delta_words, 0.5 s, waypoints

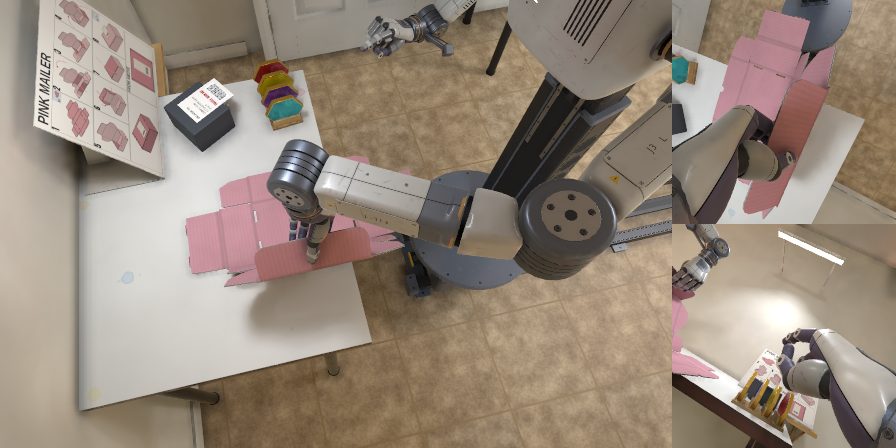R 60 865 821, -76 37 -53, -31 -93 -21, 0, tips 32 78 94, 29 110 121, 6 40 64, -10 38 58, -22 37 55. L -56 743 266, -20 80 -56, -26 -60 -76, 0, tips 18 -44 123, 21 -59 126, 4 -52 124, -11 -46 116, -28 -59 109. Camera 1761, -2 92 40, 100 2 0

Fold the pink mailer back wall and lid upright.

R right 0t500501501i500500500m500500501r500500500l500500500 L down 1 open 27t498523501i500484500m500484501r499484503l499485501
